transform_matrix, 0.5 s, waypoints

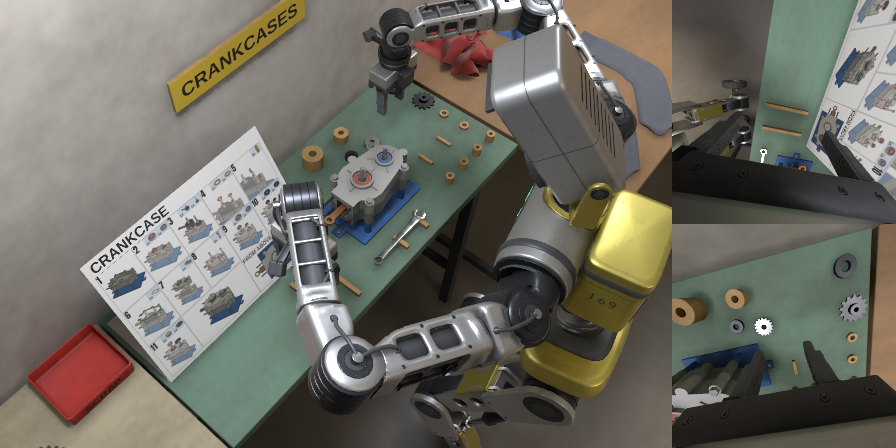R 491 -254 126, -1 0 -100, -19 -98 0, 53. L 407 247 192, 0 0 -100, 98 -19 0, 110. Base. Camera 40 769 1282, 28 -48 -83, -87 -50 0
right matrix: 0.982 -0.188 -0.006 0.491 -0.188 -0.982 0.002 -0.254 -0.006 0.000 -1.000 0.126; gripper: 0.053
left matrix: 0.193 0.981 0.002 0.407 0.981 -0.193 -0.002 0.247 -0.001 0.002 -1.000 0.192; gripper: 0.110
base: 0.000 0.000 0.000

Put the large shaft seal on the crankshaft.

right matrix: 0.982 -0.188 -0.003 0.556 -0.188 -0.982 -0.001 -0.407 -0.002 0.001 -1.000 0.036
left matrix: 0.193 0.981 0.002 0.407 0.981 -0.193 -0.001 0.247 -0.001 0.002 -1.000 0.192
